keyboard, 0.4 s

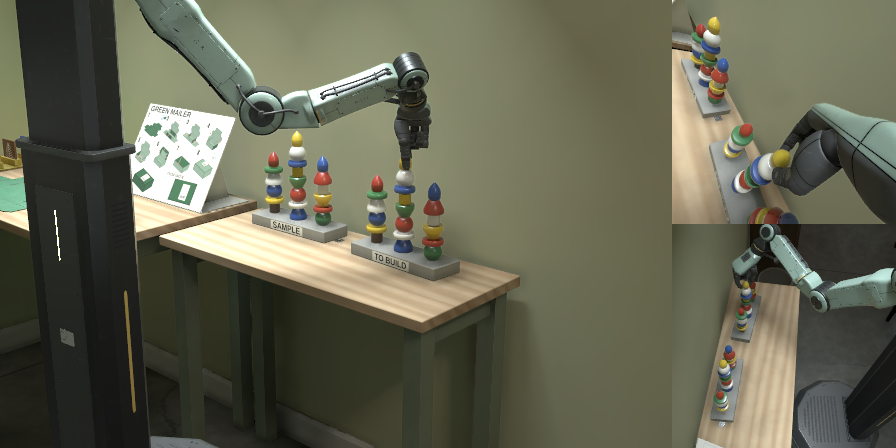R 171 475 2142, 0 100 0, 21 1 98, 11, tips 18 35 148, 21 77 150, 8 53 82, -13 49 73. Camera 738, 0 28 96, 100 0 0

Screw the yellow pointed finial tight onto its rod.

> e34 x11 middle 0 0 -5 ring 0 2 -4
